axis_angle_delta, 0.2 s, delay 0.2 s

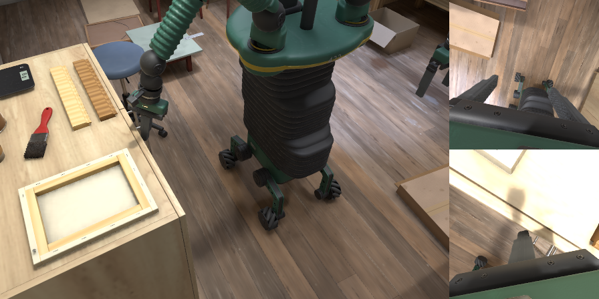R 160 -706 846, 1 -27 -96, -68 -71 19, 0. L 485 181 944, 0 0 -100, 0 -100 0, 110. Base. Camera 992 -840 1653, -60 31 -74, 46 89 -1

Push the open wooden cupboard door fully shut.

right position: -0.1 1.1 0.3; rotation: 0.76 -0.65 0.02 0.7
left position: 0.0 0.0 0.0
base: 0.0 0.0 0.0
